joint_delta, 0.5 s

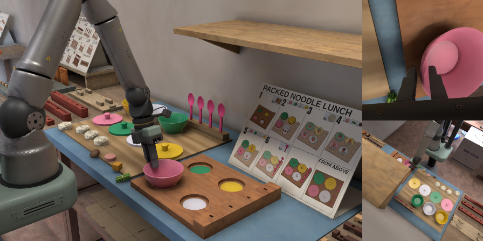R joints -18 29 -18 135 -24 19 24, 395 -55 62, 0 -29 -96, 1 -96 29, 18. Torso joints 499. Base. Camera -238 -1023 650, 57 74 -36, 79 -62 -2

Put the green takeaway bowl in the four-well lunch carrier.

R459437542444529624492503 B500500500
